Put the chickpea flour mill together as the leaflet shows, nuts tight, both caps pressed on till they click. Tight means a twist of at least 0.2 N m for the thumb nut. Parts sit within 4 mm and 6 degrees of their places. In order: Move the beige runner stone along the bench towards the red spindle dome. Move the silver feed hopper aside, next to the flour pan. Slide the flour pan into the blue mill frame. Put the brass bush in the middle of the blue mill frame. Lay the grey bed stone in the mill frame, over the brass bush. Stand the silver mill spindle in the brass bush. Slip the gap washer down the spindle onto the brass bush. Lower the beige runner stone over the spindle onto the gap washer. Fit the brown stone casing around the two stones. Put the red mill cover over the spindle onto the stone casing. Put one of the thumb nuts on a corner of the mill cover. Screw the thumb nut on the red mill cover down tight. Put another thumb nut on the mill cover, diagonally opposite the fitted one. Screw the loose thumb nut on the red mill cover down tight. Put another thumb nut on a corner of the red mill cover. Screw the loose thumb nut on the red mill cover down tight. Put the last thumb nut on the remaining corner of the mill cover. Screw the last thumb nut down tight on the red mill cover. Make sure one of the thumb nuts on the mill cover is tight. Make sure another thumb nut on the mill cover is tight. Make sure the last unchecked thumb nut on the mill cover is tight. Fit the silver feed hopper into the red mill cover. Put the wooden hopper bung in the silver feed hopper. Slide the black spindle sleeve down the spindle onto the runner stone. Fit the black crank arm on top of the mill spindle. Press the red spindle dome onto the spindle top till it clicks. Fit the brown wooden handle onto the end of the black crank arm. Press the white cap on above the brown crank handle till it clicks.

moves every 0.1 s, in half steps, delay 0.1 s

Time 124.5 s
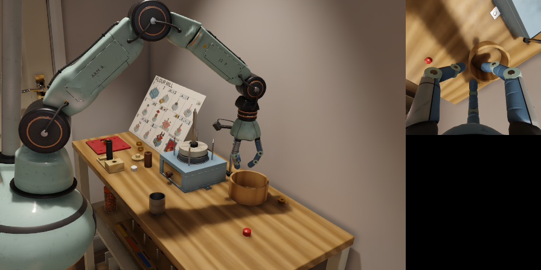C521 R537626514499600500563500577035t500474647i522513646m477513646e466520494

R497508500
hold
R500500500
hold
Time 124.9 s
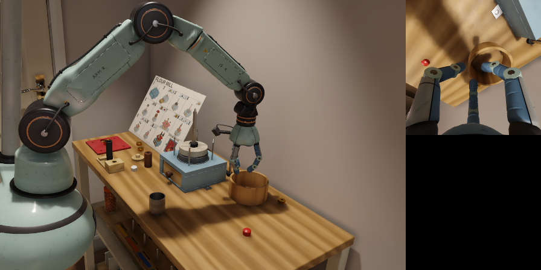C521 R537631514500600500563500577035t500474647i522513646m477513646e466521494

hold
R500514500500502500500
R501528498
R501542498
R501550498
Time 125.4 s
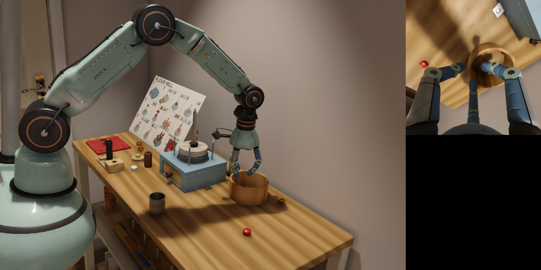C521 R537634514500600500564500577035t500474647i522513646m477513646e468522495

R501552498
R501544498
R500538500
R500530500
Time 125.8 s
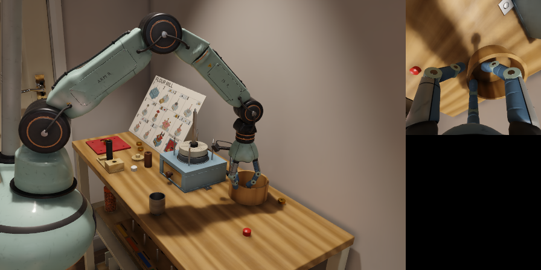C521 R537645513500600500564500577035t500474647i522513646m477513646e472527496

R500516500
R500504500
hold
Rt500505500i496498500m504497500
hold
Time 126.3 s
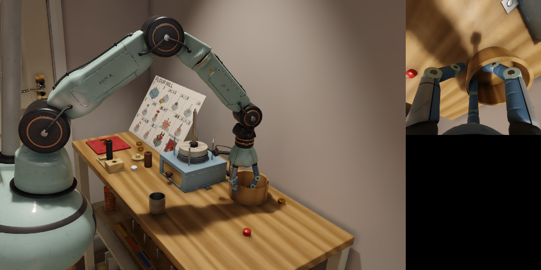C521 R537648513500600500564500577035t500474647i522513646m478513646e473529496

Rt500505500i496498500
Rt500505500i496498500m504498500
Rt500505500i496498500m504498500
Rt500505500i496498500m504498500
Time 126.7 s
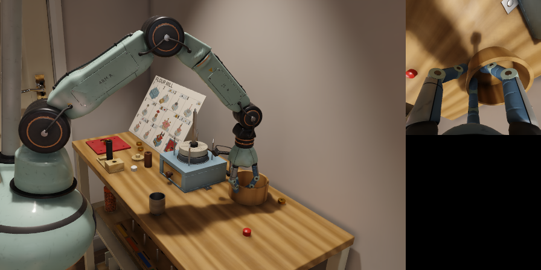C521 R537648513500600500564500577026t500480647i518511646m481511646e473529496

Rt500505500i496497500m504497500
Rt500505500i496497500m504498500
Rt500501500i496497500m504497500
Ri495497500m504497500
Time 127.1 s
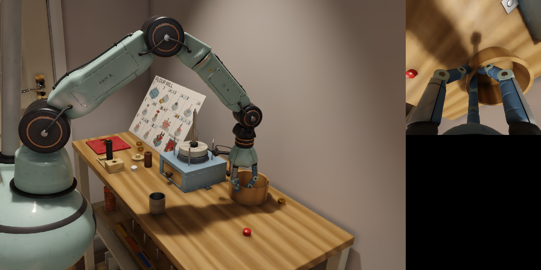C521 R537648513500600500564500577014t500486647i513508647m486508647e473529496

Ri495497500m505497500
Rt500500499i495497499m505497499
Ri494496499m505496499
Rm505496499
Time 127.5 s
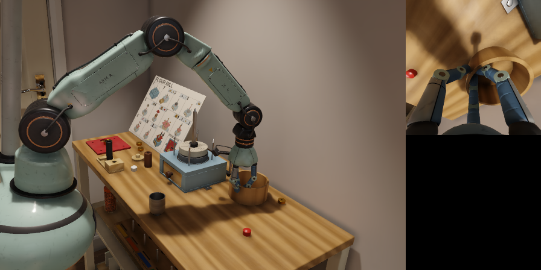C521 R537648513500600500564500577009t500485647i509506647m491506647e473529496

Rm504496500
Rt500510496i489493493m510493493
Rt500519491i479488484m520488484
Rt500525485i472484475m527484475
Rt500523486m526485477
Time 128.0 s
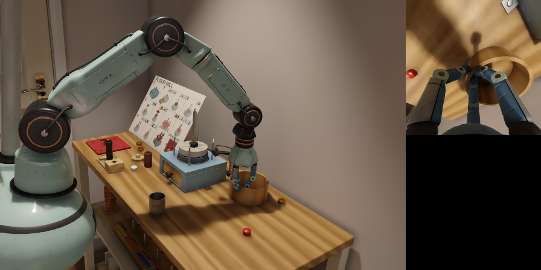C521 R537648513500600500564500577001t500486647i505503646m495503646e473529496

Rt500523486
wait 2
R500484500
R500462500
R500430500
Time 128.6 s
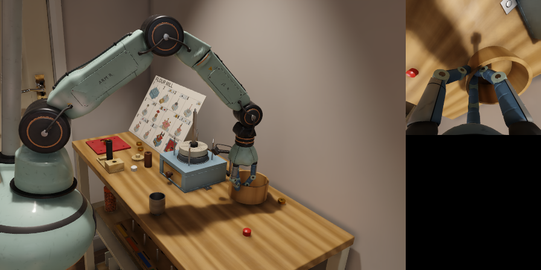C521 R537646513500600500564500577001t500487646i505504646m495504646e473529496

R500402500
R500384500
R500378500
R500378500
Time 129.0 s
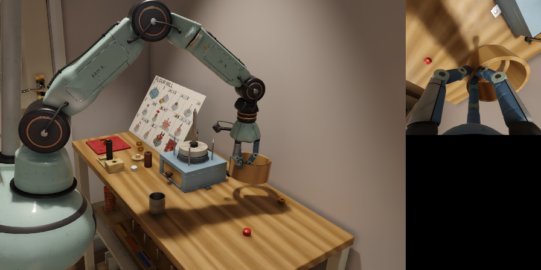C521 R537624513500600500564500577001t500487646i505504646m495504646e465520494

R503376500
R503376500
R500376500
R500376500
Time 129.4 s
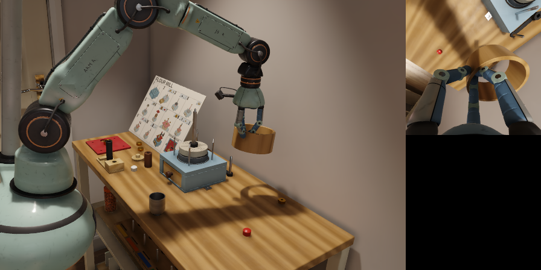C521 R537597513500600500564500577001t500487646i505504646m495504646e457512491

R496384502
R471402518501504498500
R442430536504510498500
R414462552505514496500
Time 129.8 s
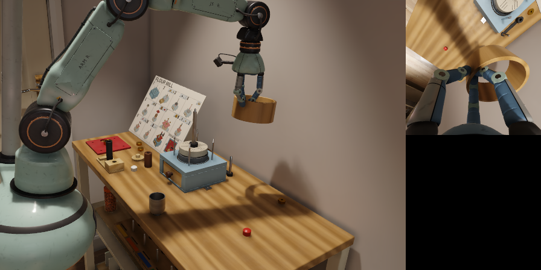C521 R533574516501600501566499575001t500487646i505504646m495504646e451508490

R400486561505516496500
R393498564505516496500
R395500563506516495500
R394500565506516495500
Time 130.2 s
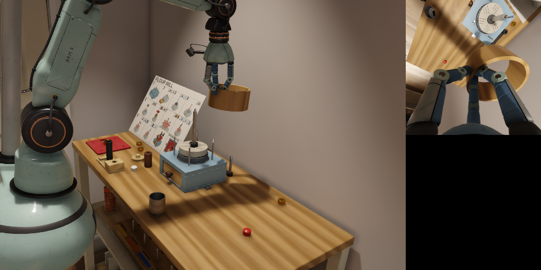C521 R512571529505600504574494567001t500487646i505504646m495504646e434499489

R393500564506516495500
R398512560505514496500
R410532554505512496500
R445572536504508498500
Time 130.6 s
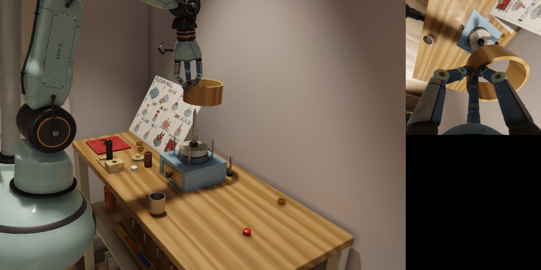C521 R490573543510599506581488558001t500487646i505504646m495504646e419494484

R480604513
R499616502
R503606500
R500578500
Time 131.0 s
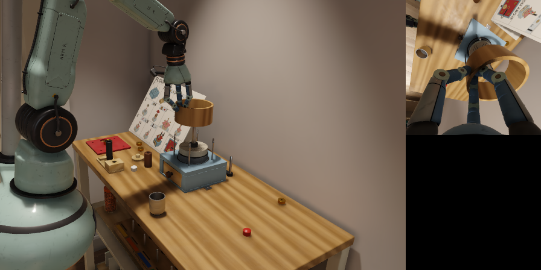C521 R485592546511599507582487556001t500487646i505504646m495504646e421495487

R498548499
R500522500
R501508498
hold
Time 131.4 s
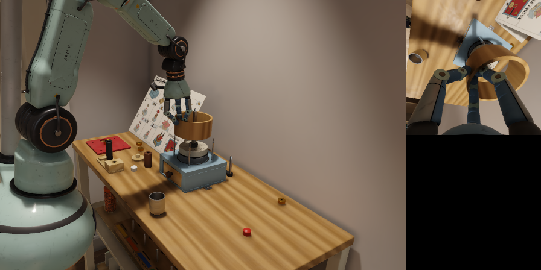C521 R485604546511599507582487556001t500487646i505504646m495504646e425497491

hold
hold
hold
R503502500501502498500
R506506499
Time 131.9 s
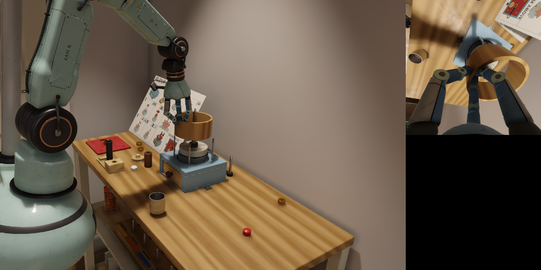C521 R485605546511599508582487556001t500487646i505504646m495504646e425497491

R504508498501500498500
R503510500
R500510500
R500510500
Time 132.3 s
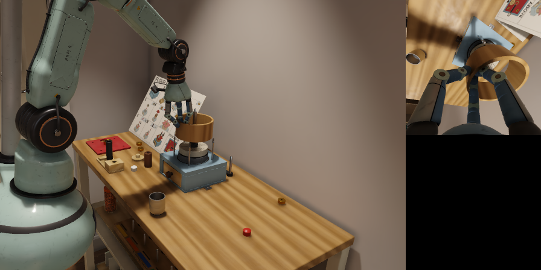C521 R486607546511599508582486555001t500487646i505504646m495504646e426497491

R500510500
R500510500
R500510500
hold
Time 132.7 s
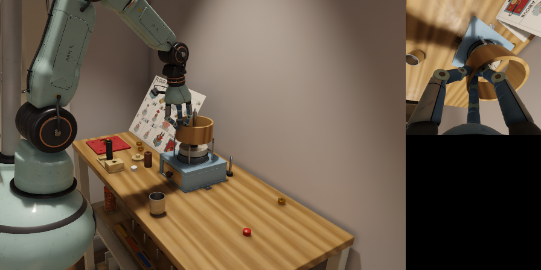C521 R486609546512599508582486555001t500487646i505504646m495504646e427497492

R498502499
hold
hold
hold
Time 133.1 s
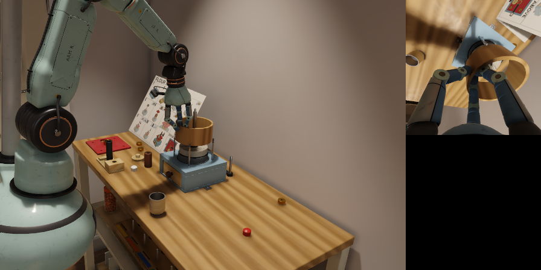C521 R486610546512599508582486555001t500487646i505504646m495504646e427497492

R502512501
R500526500
R500540500
R500546500
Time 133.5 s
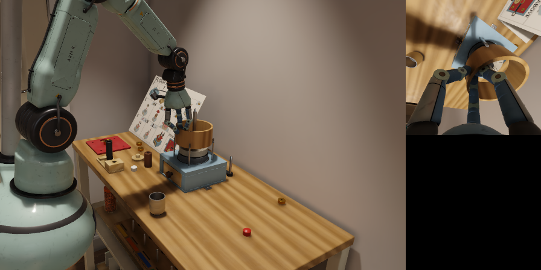C521 R486613546512599508582486555001t500487646i505504646m495504646e428498493

R500552500
R500550500
R500540500
R498530499
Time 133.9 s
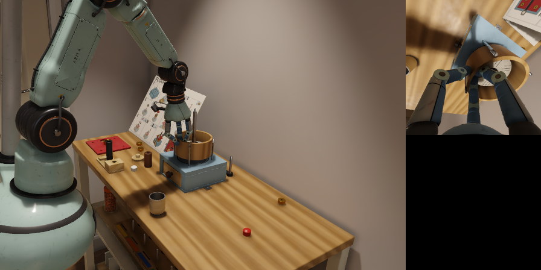C521 R486624546511599508582486555001t500487646i505504646m495504646e433501498

R498518499
hold
hold
hold
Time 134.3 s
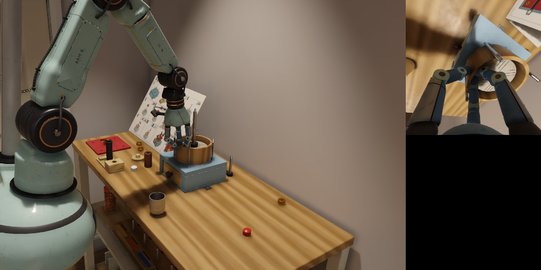C521 R486628546511599508582486555001t500487646i505504646m495504646e435502500

Rt500520489i476485480m523486481
Rt500510495i489493491m510493491
Rt500497500i506502499m494502499
Rt500493501i512506500m488505501
Rt500492501
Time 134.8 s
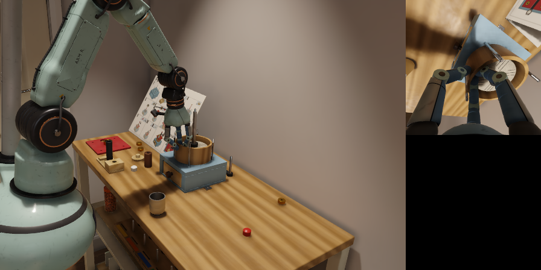C521 R486628546512599508582486555004t500486646i506505646m494506645e435502500

Rt500494501i509504502m490504502
Rt500498500i504501500m496502500
Rt500501500i501500500m499501500
hold
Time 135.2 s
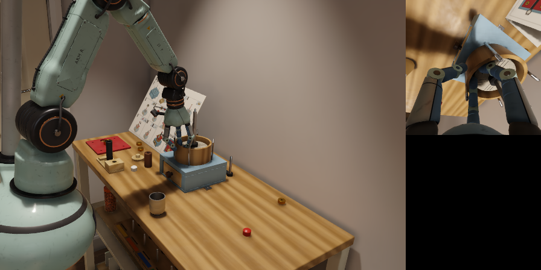C521 R486627546512599508582486555025t500479647i518510646m482510647e435502500

hold
R499486502498500503500
R499468502495500506500
R497446500491500511500
R496432499489500514500
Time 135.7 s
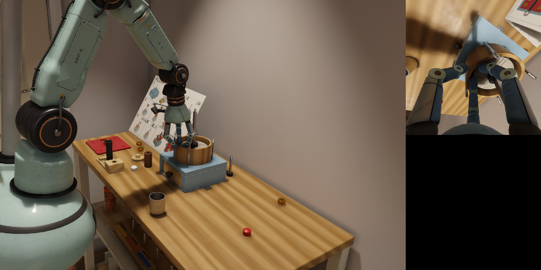C521 R486625546510599507582488555024t500480647i517510646m483510647e434502499

R497440500490500513500
R500460500494500508500
R500480500498500506500
hold
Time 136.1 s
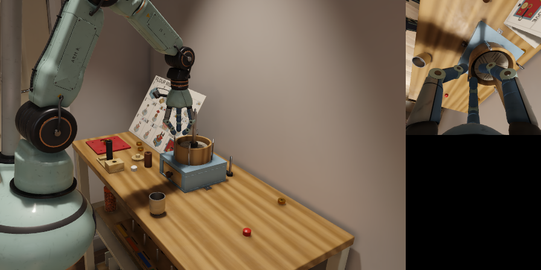C521 R485612546501600500583499556024t500480647i517510646m483510647e432500497

hold
hold
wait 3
R500502500
hold
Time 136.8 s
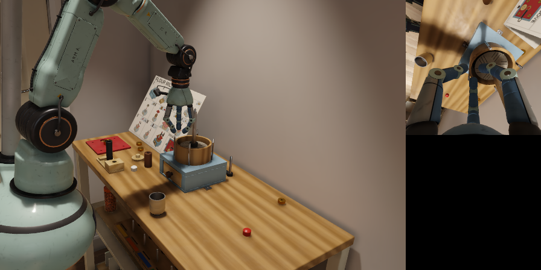C521 R485611546500600500583500556024t500480647i517510646m483510647e432500497

hold
hold
R492488507500504500500t500488500i510506500m490506500
R482480517500510500500t500483500i515509500m485508500
R454492540500524500500m487507500
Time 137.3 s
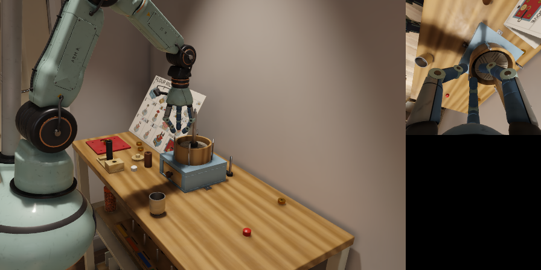C521 R484611546500600500584500555028t500477647i519511646m481511647e431500496

R427514565500540500500
R412526581500548500500
R407528585500552500500
R404528585502554501500
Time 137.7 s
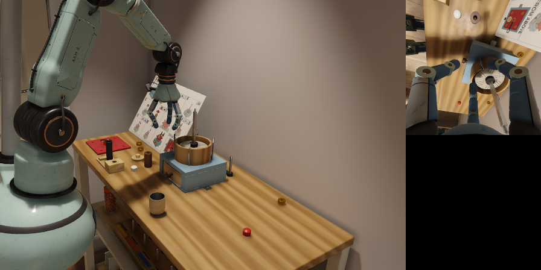C521 R473611556500600500593500536057t500463647i532518646m468518647e428500501

R404528585502552501500
R403528587502552501500
R406528586502552501500
R407528585502552501500
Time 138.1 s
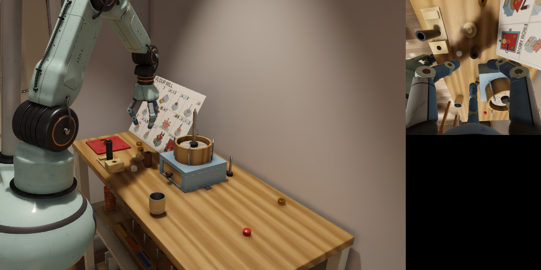C521 R453617575501600499600499497058t500463647i532519646m468518647e425504512

R404530585502554501500
R404528585502552501500
R404528588502552501500
R406528586502552501500
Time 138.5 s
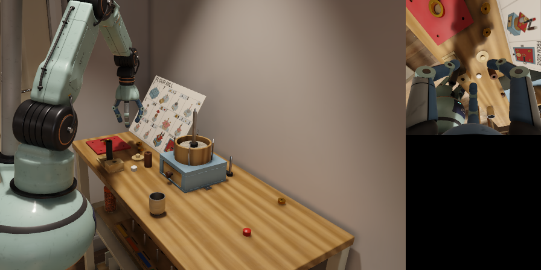C521 R432623594501600499591499459058t500463647i532519646m468518647e420511526

R407532585503552500500
R412540578504548501500
R425546568503542502500
R454548543502526501500
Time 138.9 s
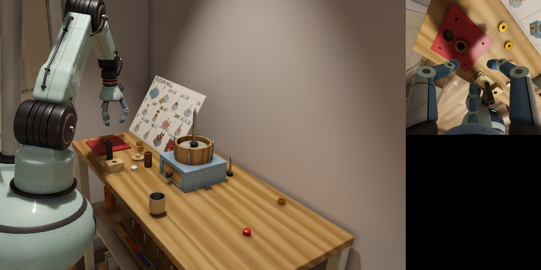C521 R412630612501600499569498428058t500463647i532519646m468518647e411523541

R482542517502510501500
R498524503
hold
R502500501
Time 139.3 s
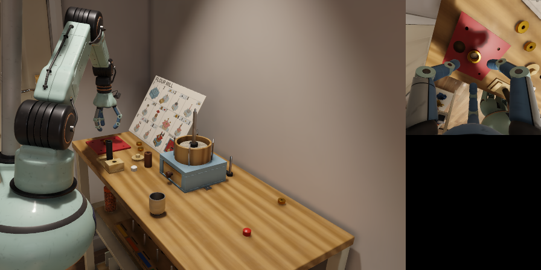C521 R404639620500600499557499418058t500463647i532519646m468518647e408530547

hold
hold
hold
R502514501
R505528504
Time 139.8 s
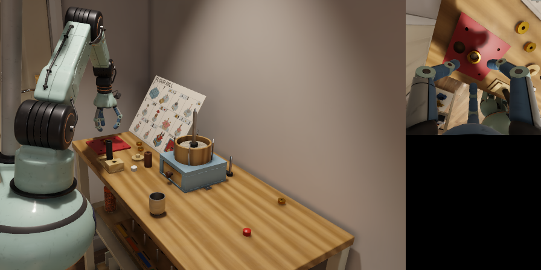C521 R404639620500600500557500418058t500463647i532519646m468518647e408530547

R506542505
R506548502
R502548501
R500546500
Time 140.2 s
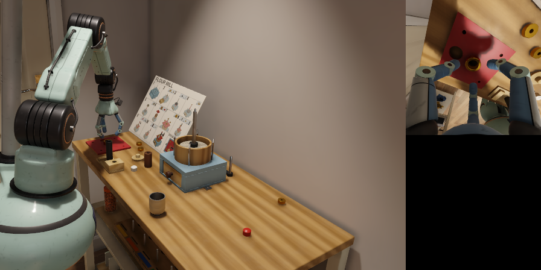C521 R405649621500600500557500418058t500463647i532519646m468518647e409534550

R500538500
R500530500
R500516500
hold
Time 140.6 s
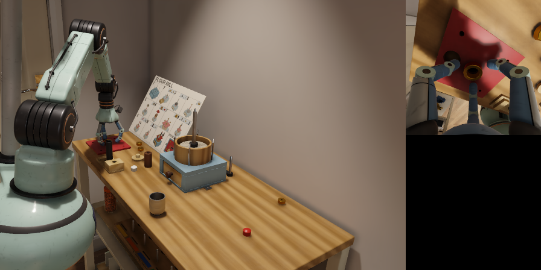C521 R405656621500600500557500418058t500463647i532519646m468518647e409539553

hold
R500500500t500505500i496498500m505497500
hold
Rt500505500i496498500m505497500
Rt500505500i496498500m505497500
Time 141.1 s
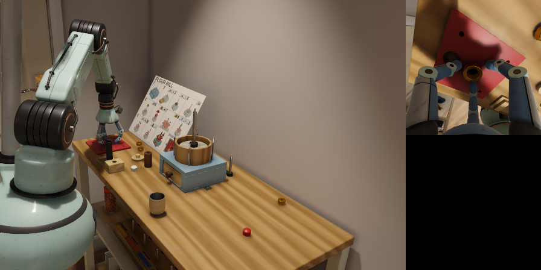C521 R405656621500600500557500418050t500467647i529517646m472516647e409539553

Rt500505500i496498500m505497500
Rt500505500i496498500m505497500
Rt500505500i496498500m505497500
Rt500505500i496497500m501500500
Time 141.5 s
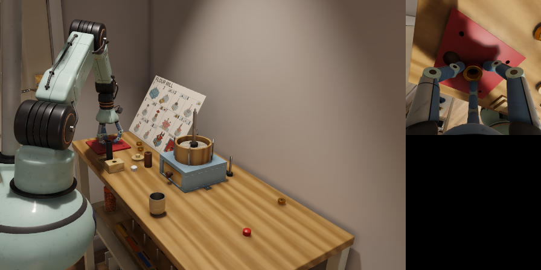C521 R405656621500600500557500418039t500473647i525515646m477513647e409539553

R500500500t500501500i496497500
Ri496497500
Rt500499499i499499500
Rt500511496i490494495m513492494
Rt500519492i481489490m522487489
Rt500517493i482490491m520488490
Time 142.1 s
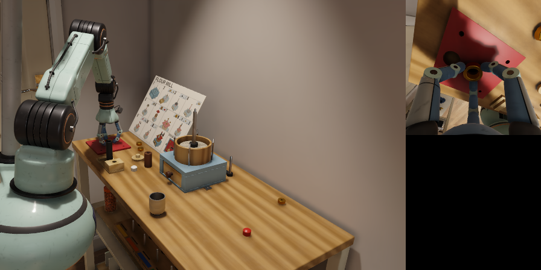C521 R405656621500600500557500418034t500475646i521512646m477513647e409539553

Rt500518492i480489489m522486488
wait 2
R500484500
R500462500
R500430500
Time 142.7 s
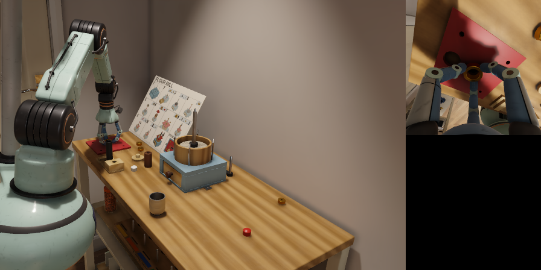C521 R405655621500600500557500418031t500477646i520511645m478513646e409539553

R500402500
R500386500t500520491i478488488m525483486
R500378500t500522489i475487485m527482483
R500376500498502499500t500524488i473485483m530480481
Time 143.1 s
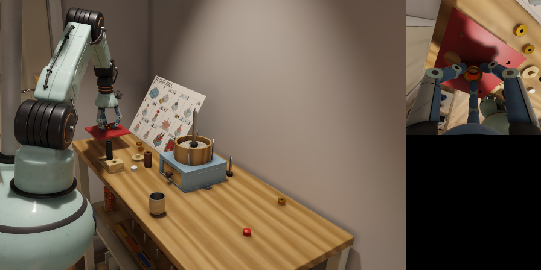C521 R405636621500600500557500418031t500477646i520511645m478513646e409529546

R500378500m530480480
R504378498500498500500
R512378491500494500500
R527386481498486499500
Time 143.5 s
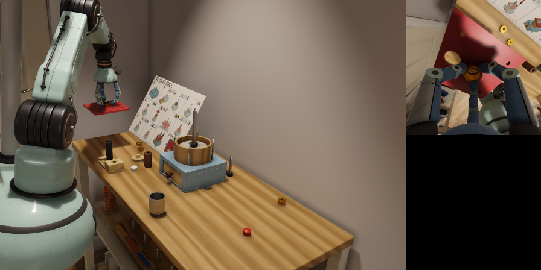C521 R406610620501600501557500418031t500477646i519511645m478513646e409519538

R546398470497478500500
R568416454499468502500
R585440442500460500500
R597464433498454499500
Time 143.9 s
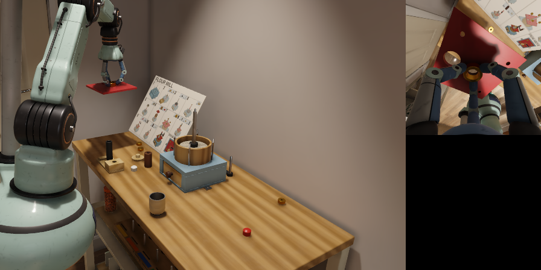C521 R413590615500600500566500425031t500477646i519511645m478513646e412511528

R601482431498452499500
R601494431498452499500
R601498431498452499500
R601500431498452499500
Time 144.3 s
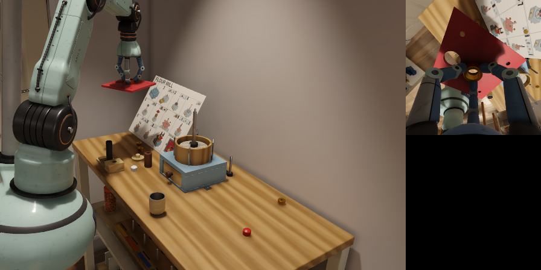C521 R436583599500600500590500456031t500477646i519511645m478513646e419504515

R602500430498452499500
R602498430498452499500
R602498430498452499500
R599500430498452499500
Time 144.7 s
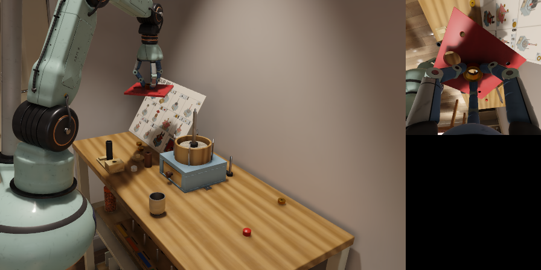C521 R458583583500600500600500491031t500477646i519511645m478513646e424501506

R601500431498450499500
R601498431498450499500
R601498431500452497500i474486483m530479480
R596500435500454497500
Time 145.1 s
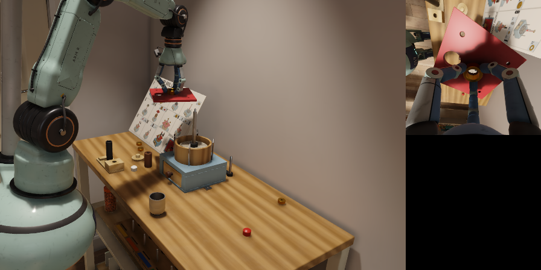C521 R479583568500600500596500527031t500477646i519511645m478513646e428500500

R586502440498458499500
R558512461498472499500
R529520482498486499500
R509514495
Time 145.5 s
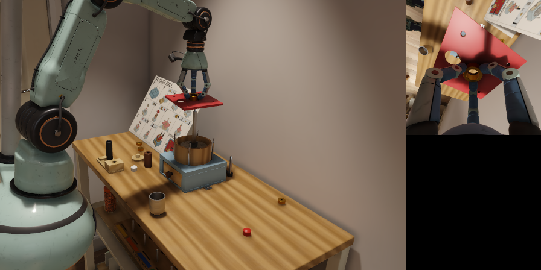C521 R497584555500600501584500554031t500477646i518511645m478512646e434501498

hold
R500500500
hold
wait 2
R498512503497496500500
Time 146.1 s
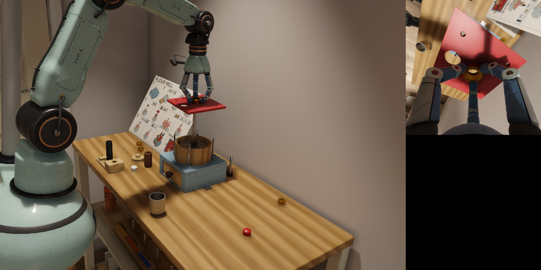C521 R498586555500600500583500555031t500477646i518511645m478512646e435502499

R496526505494492501500i475485484m530480480
R496536505494494501500
R499542502
R500554500
